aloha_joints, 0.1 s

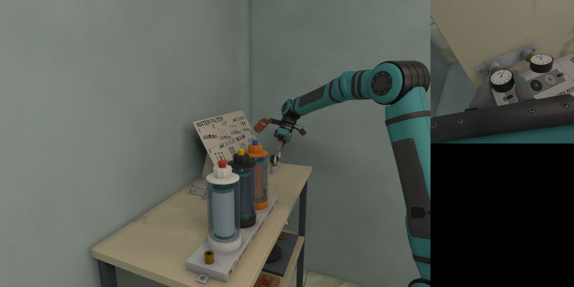R joints 33 17 91 22 78 -50, 722 -327 60, 13 36 -92, -22 92 33, 39. Camera 119 827 421, 64 -74 -23, -76 -65 -3
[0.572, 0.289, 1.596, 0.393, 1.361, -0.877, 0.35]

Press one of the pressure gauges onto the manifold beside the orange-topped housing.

[0.571, 0.289, 1.593, 0.393, 1.364, -0.874, 0.26]
